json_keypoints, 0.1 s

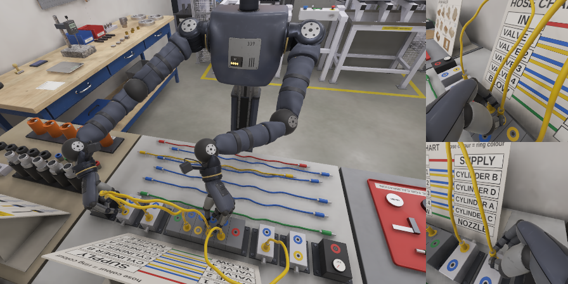R 706 -297 89, -12 62 -78, 99 11 -6, 1, tips 14 35 124, 16 58 125, 7 45 62, -10 43 56, -22 42 50. L 704 1 88, 50 -24 -83, -43 -90 0, 1, tips 13 -35 125, 16 -58 126, 7 -45 62, -10 -43 56, -22 -42 51. Base. Camera 940 94 674, -69 -20 -70, -24 97 -4
{"right": {"points": [720.2, -371.5, 182.4, 695.7, -298.2, 90.0, 716.8, -295.9, 88.6], "thumb": [14.1, 35.2, 124.3], "index": [16.0, 58.1, 125.2], "middle": [6.6, 44.9, 62.2], "ring": [-9.7, 43.4, 55.8], "little": [-22.0, 41.9, 50.5]}, "left": {"points": [644.5, 29.4, 187.9, 699.8, -8.9, 87.9, 708.9, 10.4, 87.9], "thumb": [13.1, -35.4, 124.5], "index": [15.9, -58.2, 125.6], "middle": [6.7, -45.3, 62.3], "ring": [-10.0, -42.7, 55.9], "little": [-21.7, -41.6, 51.1]}, "base": [0.0, 0.0, 0.000]}

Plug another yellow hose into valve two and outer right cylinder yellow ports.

{"right": {"points": [720.1, -371.1, 182.8, 696.3, -297.8, 90.3, 716.2, -295.6, 89.1], "thumb": [15.5, 46.9, 120.5], "index": [17.9, 47.7, 121.9], "middle": [6.5, 44.9, 63.0], "ring": [-9.8, 43.5, 55.7], "little": [-21.6, 41.9, 50.9]}, "left": {"points": [644.5, 29.3, 188.0, 700.0, -8.4, 88.0, 708.6, 9.7, 87.9], "thumb": [15.7, -48.3, 120.5], "index": [17.8, -45.8, 121.4], "middle": [6.7, -44.8, 62.6], "ring": [-10.1, -42.4, 56.0], "little": [-21.3, -41.6, 51.0]}}
